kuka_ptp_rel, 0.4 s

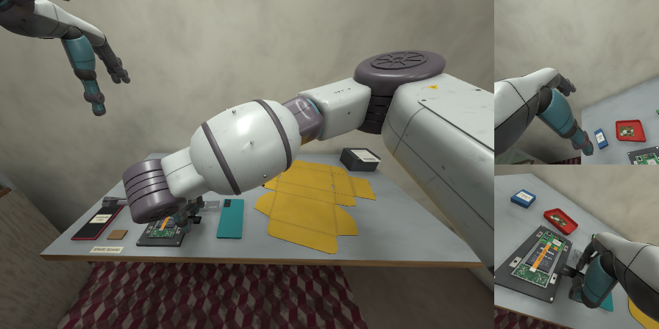R joints 142 16 -107 122 63 -91 122, 622 100 845, 3 -1 -100, 97 -24 3, 8, tips 24 37 134, 26 76 136, 9 56 79. L joints 118 50 -38 119 54 -101 46, 731 246 1190, 34 2 -94, -94 0 -34, 119, tips 22 14 152, 30 -130 154, 6 -130 154. Torso joints 273. Base. Camera 269 -13 1244, 84 -12 -52, -14 -99 0

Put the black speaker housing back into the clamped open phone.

R: PTP_REL {A1 -1.75, A2 -8.09, A3 1.59, A4 -5.84, A5 1.67, A6 -2.48, A7 2.78}
R: GRIP(0.0)
L: PTP_REL {A1 -0.22, A2 -0.04, A3 -0.16, A4 0.07, A5 -0.17, A6 0.10, A7 0.09}
SET_torso({t1 2.0})
